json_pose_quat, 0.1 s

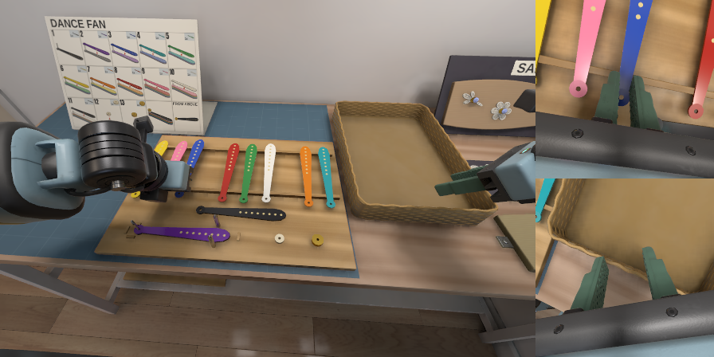R 489 -310 121, 42 29 -86, 56 -83 -1, 39. L 515 217 43, 47 -1 -88, 0 -100 0, 13. Base. Camera 215 5 432, 65 4 -76, 6 -100 0
{"right": {"position": [0.489, -0.310, 0.121], "rotation": [0.081, -0.922, -0.284, -0.252], "gripper": 0.039}, "left": {"position": [0.515, 0.217, 0.043], "rotation": [0.002, 0.971, -0.002, 0.241], "gripper": 0.013}, "base": [0.000, 0.000, 0.000]}

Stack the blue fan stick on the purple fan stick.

{"left": {"position": [0.511, 0.219, 0.071], "rotation": [0.009, 0.970, -0.029, 0.241], "gripper": 0.010}}
